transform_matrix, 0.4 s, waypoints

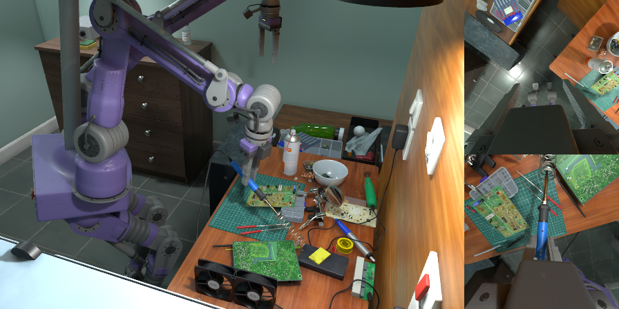R 263 -445 151, -5 15 -99, -94 -33 0, 18. L 541 -34 328, 0 0 -100, 0 -100 0, 80. Camera -138 -1190 763, 36 76 -54, 91 -42 1
right matrix: 0.326 -0.944 -0.054 0.263 -0.932 -0.330 0.147 -0.445 -0.156 0.002 -0.988 0.151; gripper: 0.018
left matrix: 1.000 0.000 0.000 0.541 0.000 -1.000 0.000 -0.034 0.000 0.000 -1.000 0.328; gripper: 0.080

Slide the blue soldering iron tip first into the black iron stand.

right matrix: 0.327 -0.944 -0.046 0.274 -0.936 -0.330 0.121 -0.476 -0.130 0.004 -0.992 0.133; gripper: 0.000
